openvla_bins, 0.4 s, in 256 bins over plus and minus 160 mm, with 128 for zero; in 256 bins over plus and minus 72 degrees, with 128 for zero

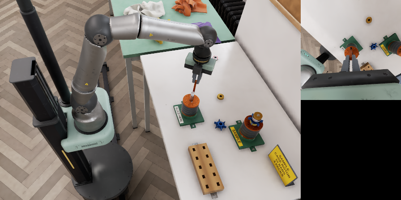R 194 -85 1025, 0 61 79, 92 32 -25, 7. Base. Camera 976, 0 -61 -79

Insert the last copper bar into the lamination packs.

128 136 139 128 128 128 0 128 128 128
